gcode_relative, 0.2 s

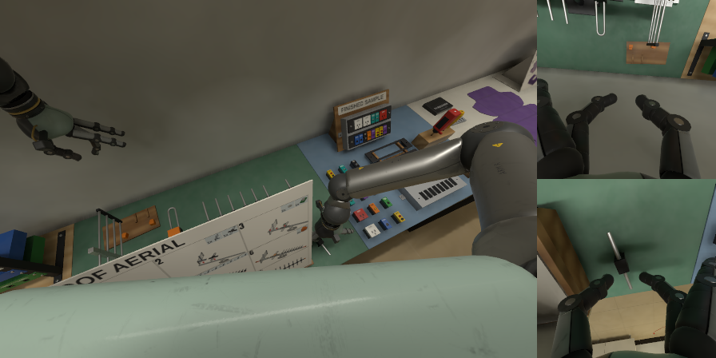R 319 -228 83, -3 -8 -100, 27 -96 7, 36, tips 0 -28 145, 23 102 130, 0 26 147, -23 103 129. L 505 480 413, 0 0 -100, -35 94 0, 26, tips 0 22 145, 23 -102 129, 0 -21 146, -23 -103 129. Base. Camera 123 -3 848, 52 -4 -85, -7 -100 0

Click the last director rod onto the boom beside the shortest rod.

T1 G91 G1 X-3.6 Y4.4 Z2.4 A0.5 B-2.1 C8.0 S36.2
T2 G91 G1 X0.0 Y0.0 Z0.0 A0.0 B0.0 C0.0 S26.7
